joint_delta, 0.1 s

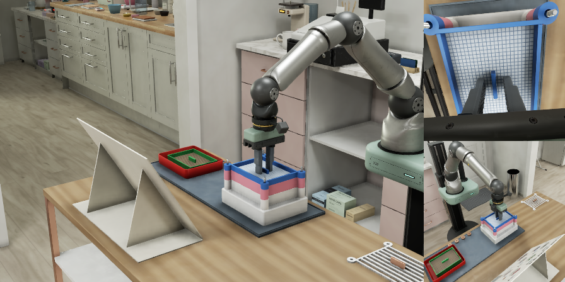R joints 7 40 13 78 -9 63 -83, 650 13 129, 1 0 -100, 100 0 1, 26. Torso joints 467. Base. Camera 1654 1273 771, -52 -79 -33, -83 56 -2

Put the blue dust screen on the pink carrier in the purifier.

R500491502489502519499500 B500500500
